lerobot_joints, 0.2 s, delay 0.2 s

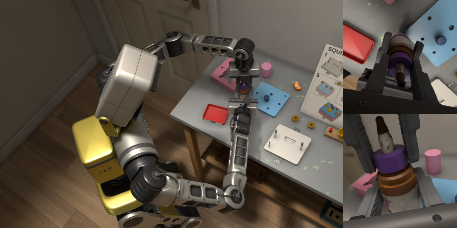R joints 49 19 -71 83 -107 5 -22, 541 116 106, 50 86 -10, 87 -50 1, 43. L joints 84 20 -73 71 -100 102 114, 533 102 154, 0 0 -100, 90 -44 0, 32. Torso joints 376. Base. Camera 100 -748 1409, 8 56 -82, 92 -35 -15
{"right_j1.pos": 49.5, "right_j2.pos": 18.6, "right_j3.pos": -71.0, "right_j4.pos": 82.9, "right_j5.pos": -107.0, "right_j6.pos": 4.7, "right_j7.pos": -21.6, "right_grip.pos": 39, "left_j1.pos": 84.1, "left_j2.pos": 19.7, "left_j3.pos": -73.1, "left_j4.pos": 71.2, "left_j5.pos": -100.1, "left_j6.pos": 102.3, "left_j7.pos": 113.6, "left_grip.pos": 29, "t1.pos": 375.9, "forward.pos": 0.0, "left.pos": 0.0, "turn_left.pos": 0.0}

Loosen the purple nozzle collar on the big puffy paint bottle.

{"right_j1.pos": 49.4, "right_j2.pos": 18.6, "right_j3.pos": -70.9, "right_j4.pos": 83.1, "right_j5.pos": -107.0, "right_j6.pos": 4.7, "right_j7.pos": -21.5, "right_grip.pos": 29, "left_j1.pos": 83.1, "left_j2.pos": 19.4, "left_j3.pos": -71.2, "left_j4.pos": 71.3, "left_j5.pos": -101.6, "left_j6.pos": 103.3, "left_j7.pos": 153.9, "left_grip.pos": 40, "t1.pos": 376.1, "forward.pos": -0.1, "left.pos": 0.0, "turn_left.pos": 0.0}
